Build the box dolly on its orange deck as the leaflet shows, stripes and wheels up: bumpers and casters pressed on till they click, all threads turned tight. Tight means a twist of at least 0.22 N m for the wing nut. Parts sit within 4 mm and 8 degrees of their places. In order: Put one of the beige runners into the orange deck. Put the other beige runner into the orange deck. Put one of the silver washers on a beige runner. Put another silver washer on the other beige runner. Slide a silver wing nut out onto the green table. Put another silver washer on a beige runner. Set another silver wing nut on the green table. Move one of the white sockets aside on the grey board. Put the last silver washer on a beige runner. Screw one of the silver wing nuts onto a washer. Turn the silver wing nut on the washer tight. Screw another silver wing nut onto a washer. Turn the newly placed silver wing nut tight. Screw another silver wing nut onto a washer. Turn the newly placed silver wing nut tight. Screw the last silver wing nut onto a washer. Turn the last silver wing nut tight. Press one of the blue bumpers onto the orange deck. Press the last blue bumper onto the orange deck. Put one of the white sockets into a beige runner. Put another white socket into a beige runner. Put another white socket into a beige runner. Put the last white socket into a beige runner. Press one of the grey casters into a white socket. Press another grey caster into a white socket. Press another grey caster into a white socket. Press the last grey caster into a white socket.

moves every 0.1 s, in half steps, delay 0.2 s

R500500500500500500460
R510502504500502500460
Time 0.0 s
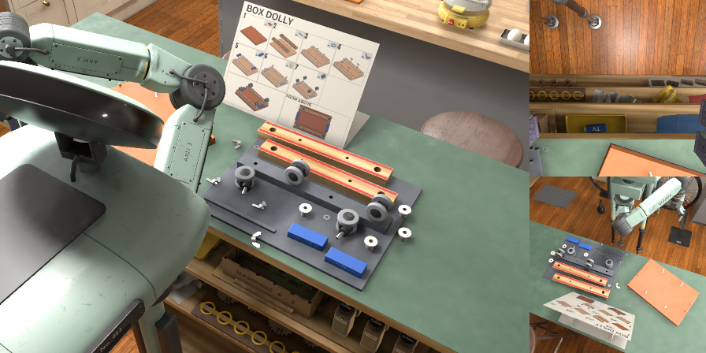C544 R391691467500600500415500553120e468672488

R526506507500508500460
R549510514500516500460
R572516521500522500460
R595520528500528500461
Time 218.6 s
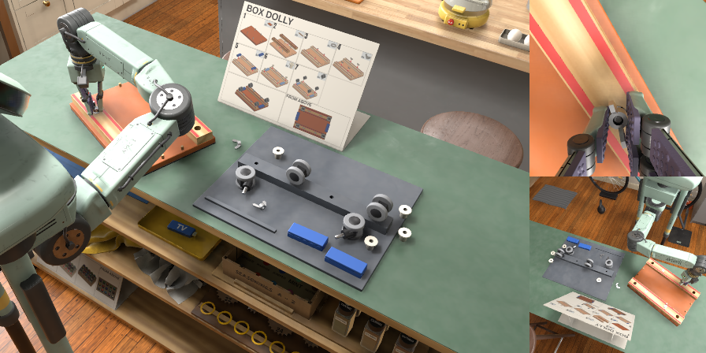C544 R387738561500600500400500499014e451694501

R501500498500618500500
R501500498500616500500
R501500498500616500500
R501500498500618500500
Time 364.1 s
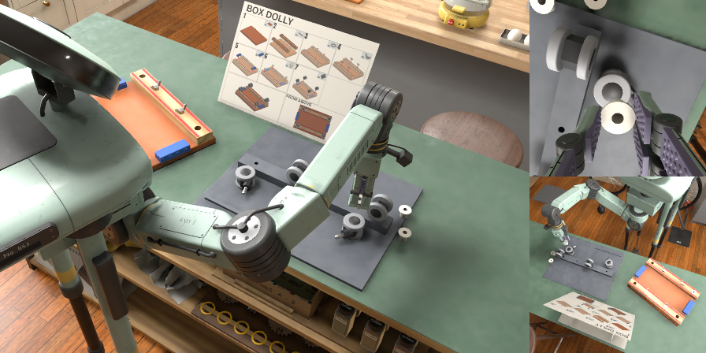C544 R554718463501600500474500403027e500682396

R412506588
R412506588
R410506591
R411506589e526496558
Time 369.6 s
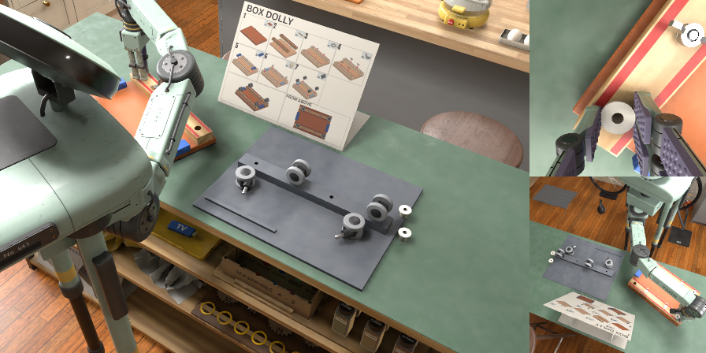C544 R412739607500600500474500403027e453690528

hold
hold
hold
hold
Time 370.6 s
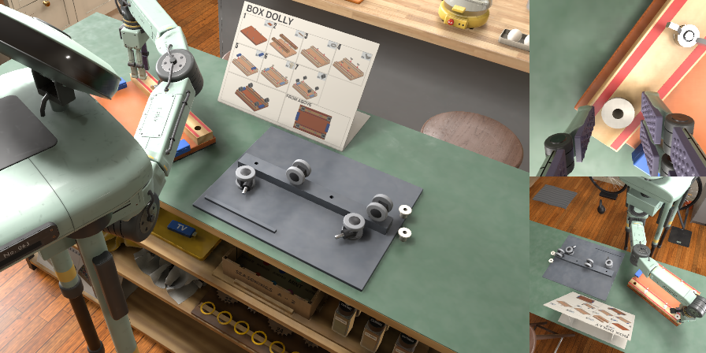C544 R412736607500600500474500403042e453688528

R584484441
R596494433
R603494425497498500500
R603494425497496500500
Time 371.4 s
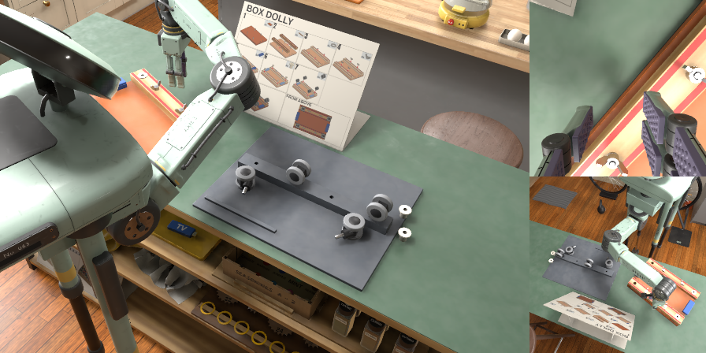C544 R446727582500600501476501403042e489679503

R602496427497496500500e557504411
R602496427e551506412
R603496428498498499500e544508411
R606496425498498499500
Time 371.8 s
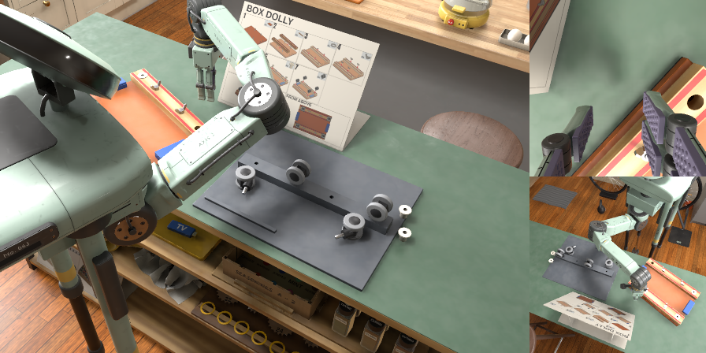C544 R468726565500600501478501402042e504679483

R602496427
R602496427497498500500
R602496427
R602496427500498500500
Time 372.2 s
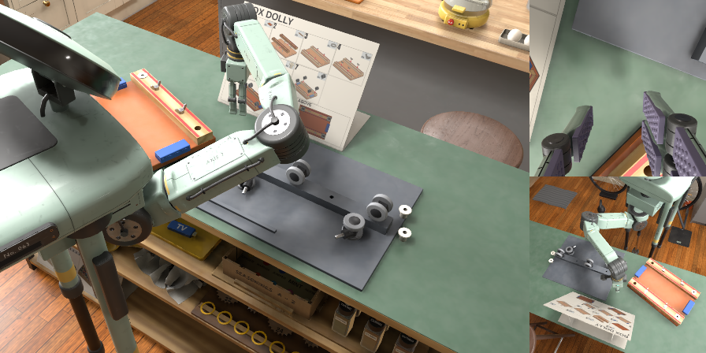C544 R490725549500600501479501402043e513681463

R602496427500498500500e513520424
R600496428498498499500
R603498428498498499500
R603496425498498499500
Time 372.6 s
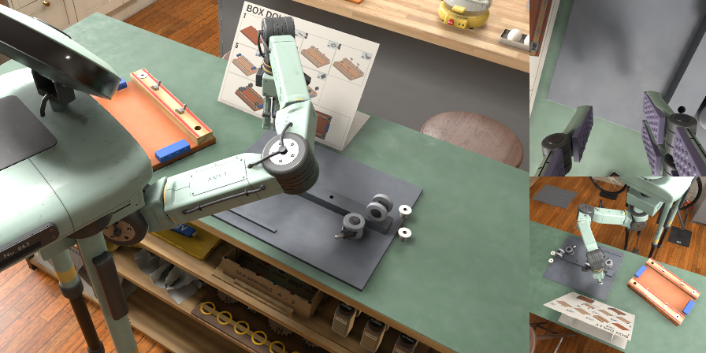C544 R512724533499600501481501402042e516684445

R603496425498498499500
R602496427498498499500
R602496427498498499500
R602496427
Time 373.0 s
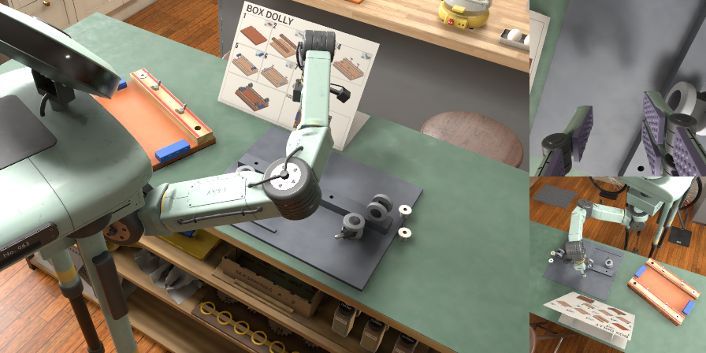C544 R535723517500600500483500401043e516687432

R602496427500498500500e490488475
R602496427e490486484
R603494425500498497500
R603496428
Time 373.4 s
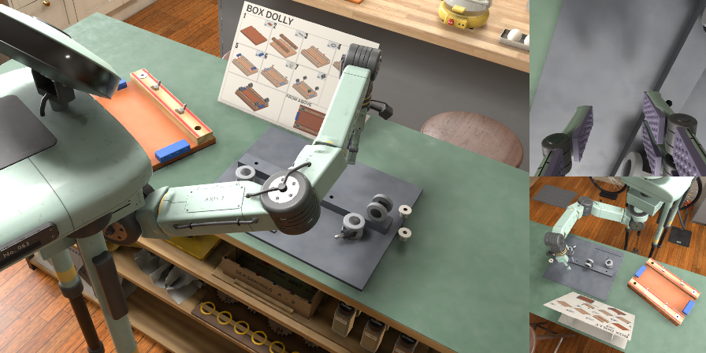C544 R556723501499600500484500401042e515687425

R596498433500498497500
R587508441
R573520450498498499500
R549546468
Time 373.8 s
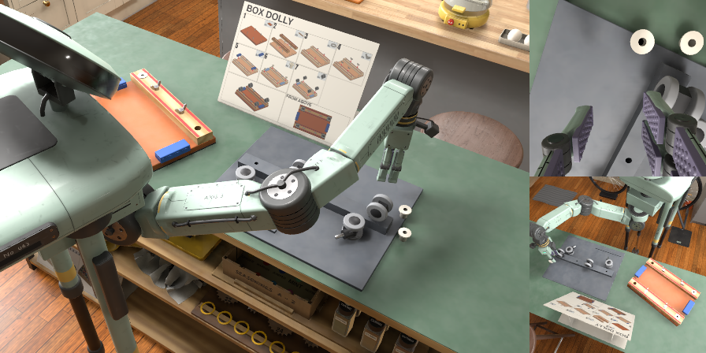C544 R578722484499600501486500401042e515687426

R525564487
R508560497
R503542500500500497500
R502520501
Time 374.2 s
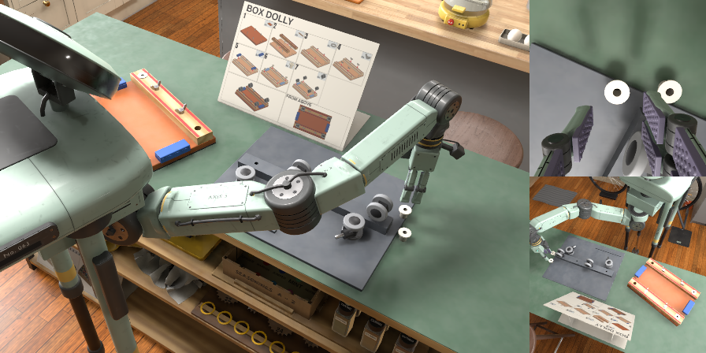C544 R589730476499600500487500401042e517692428

R499506502
hold
hold
hold
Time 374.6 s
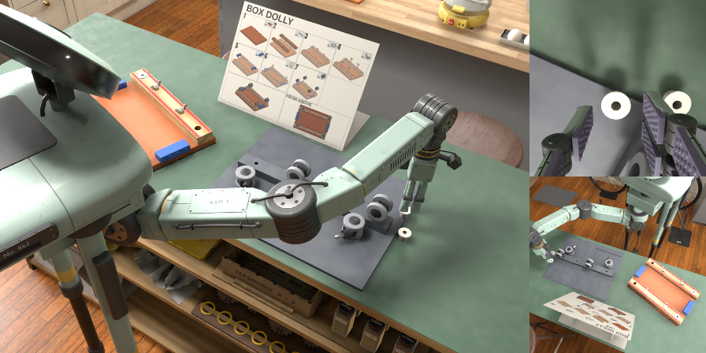C544 R589736476500600500487500401043e517695426

R500514503500488500500
R499530504500478500500
R500536503500482500500
R500532500500490500500
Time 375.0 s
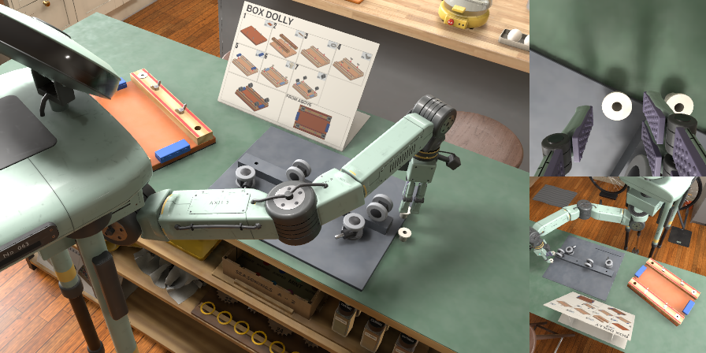C544 R589738477500600500493500400042e517695425

R500520500
R499506502500498500500
hold
R500500500500500500472
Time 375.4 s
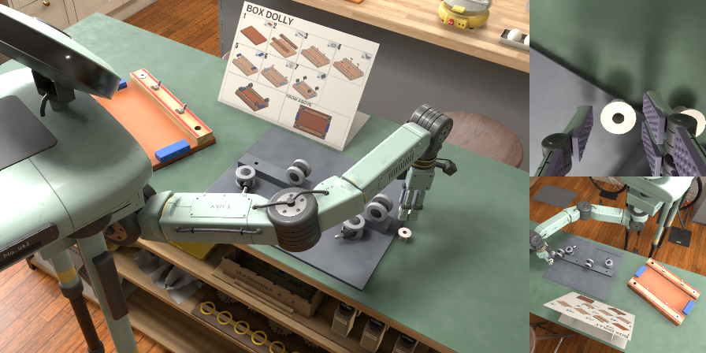C544 R589744477500600500500500400043e518698424

hold
hold
hold
hold
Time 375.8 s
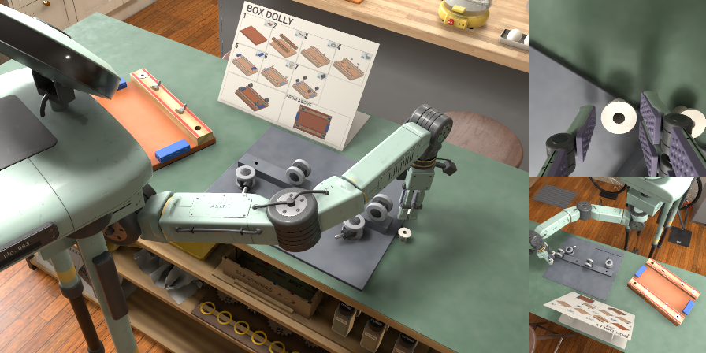C544 R589744477500600500500500400035e518698424

hold
hold
hold
hold
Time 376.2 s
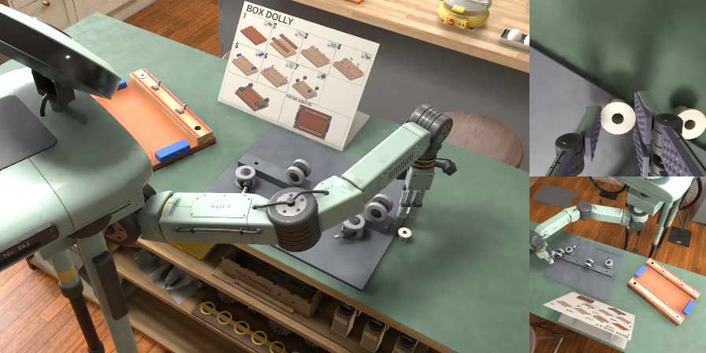C544 R589744477500600500500500400028e518698424

hold
R500484500
R500464500
R498430499
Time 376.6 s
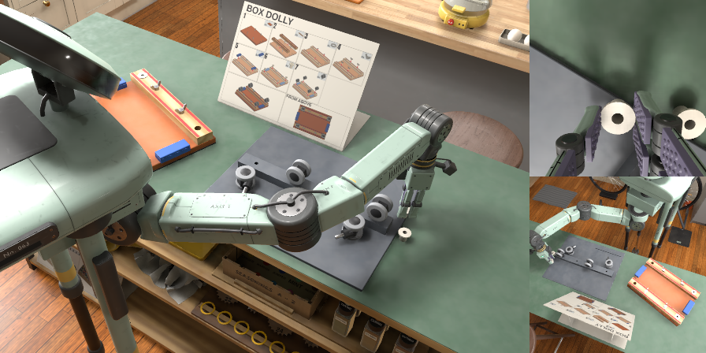C544 R589743477500600500500500400027e518698424

R494404500
R476396506
R453410512500498500500
R422438516500496500500
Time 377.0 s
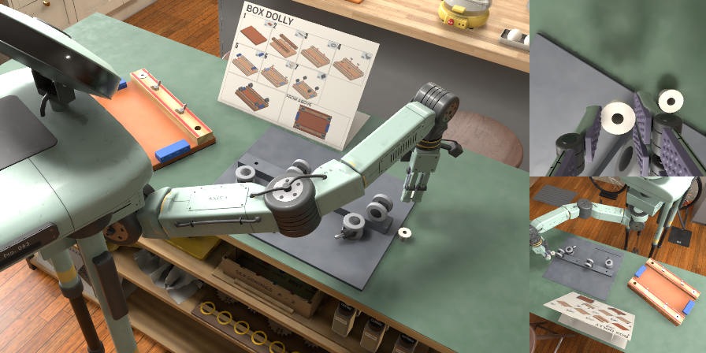C544 R588727477500600500500500400027e517692427

R395466525500494500500
R380490528500494503500
R373500529500494503500e482500447
R373504529500494503500
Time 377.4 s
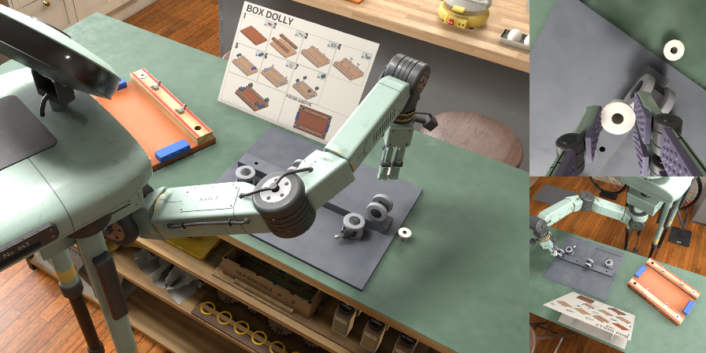C544 R570715482502600500503500400027e512684420

R373506529502494504500
R370506530502494504500
R373504529499494504500
R373504529499494504500
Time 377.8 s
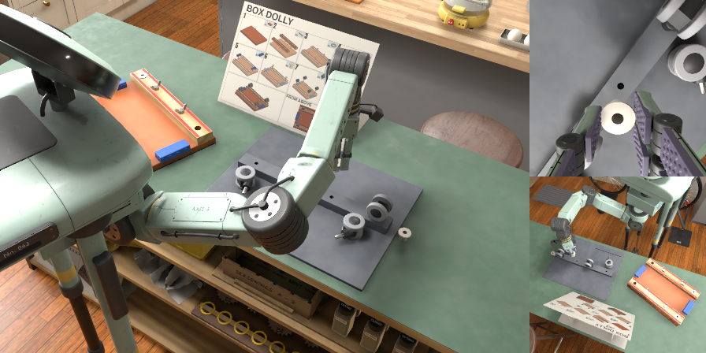C544 R542716488502600500507500400027e508683410

R370506530500494503500
R370506530
R369504531500494503500
R372504531500494503500
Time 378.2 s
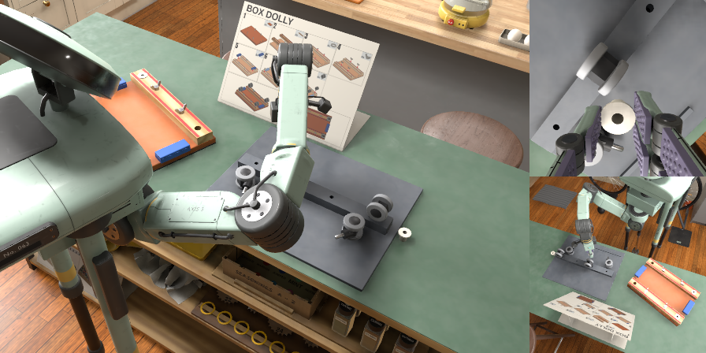C544 R515717494501600500512499401027e505679408

R373506529502494504500e515496540
R369504531502494504500e526506558
R373504529500494503500e528504575
R372504531500494503500e521496588
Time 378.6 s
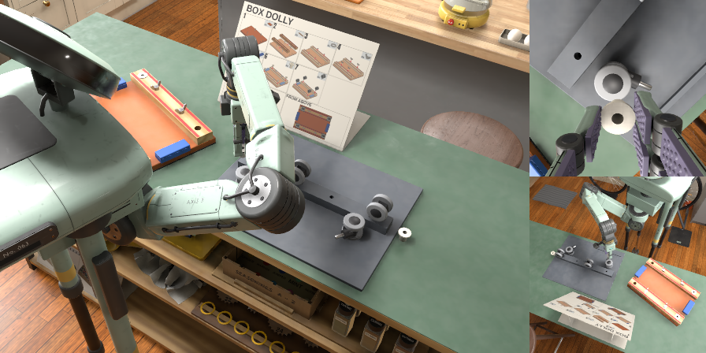C544 R487718501501600500516500401027e506675413

R372506531500494503500e522500605
R372506531500494503500e520508626
R370504530500494503500e511510642
R370504530500494503500e494506649
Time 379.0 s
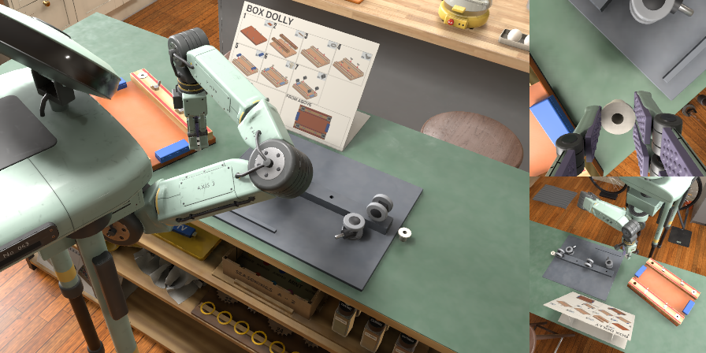C544 R463719507501600500519499402027e510674432

R371506528500494503500e477504653
R381516526500496503500e468512645
R397524524500496503500e459502616
R432530517e469502571
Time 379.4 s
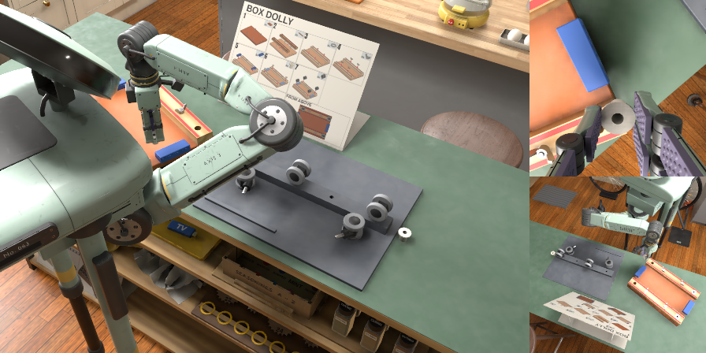C544 R433720514501600499524499403027e509674464

R464530508e489518543
R489520504e503522521
Re502510507
hold
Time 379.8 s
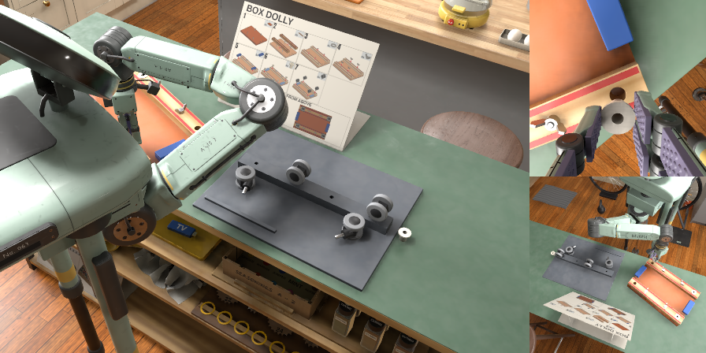C544 R421726517501600499525499403027e503676482

hold
hold
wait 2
R500514500
R503526500
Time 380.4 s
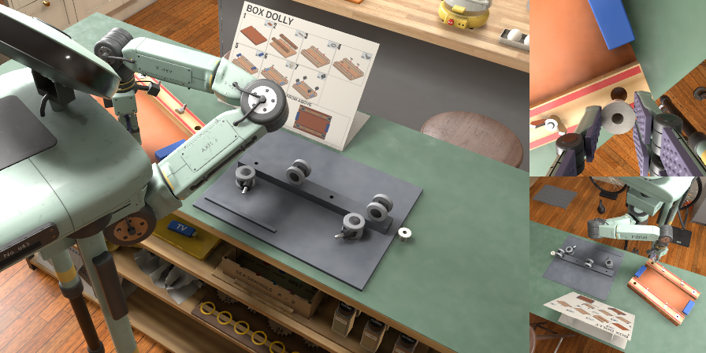C544 R421726517500600499525499403027e503677483

R504530498
R504528498
R500520500
R500510500
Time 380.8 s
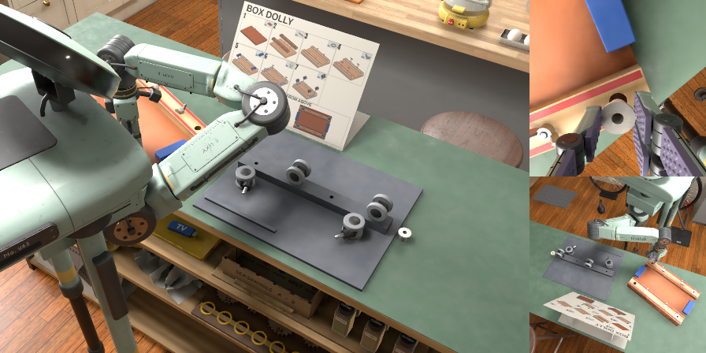C544 R421732517500600499525499403027e504678483

R500506500
R500506500
R500504500
R500502500
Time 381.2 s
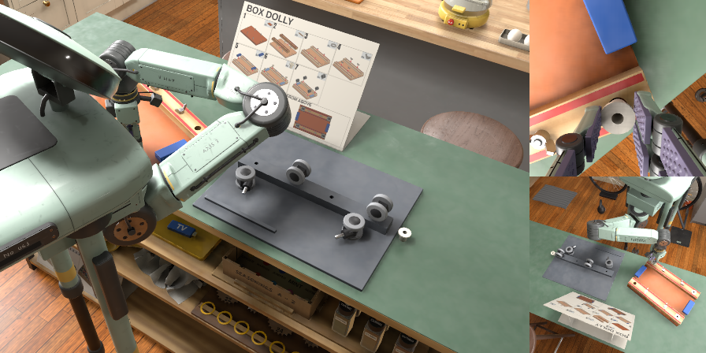C544 R421734517500600499525499403027e504679483

hold
hold
R500508500
R500516500
R500520500
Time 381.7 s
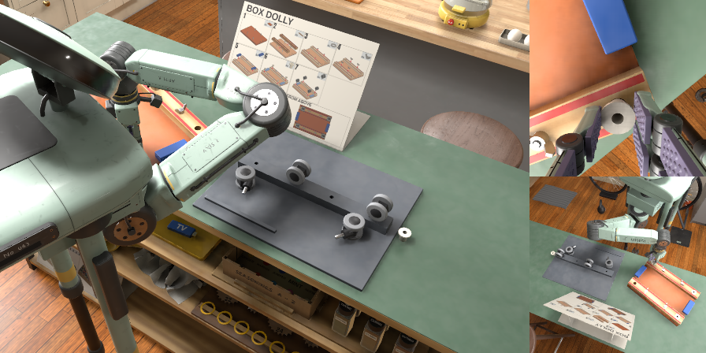C544 R421735517500600500525500403027e505679483

R500518500502498501510
R500512500e503510503
R500504500500500500500e502506504
Re499502504
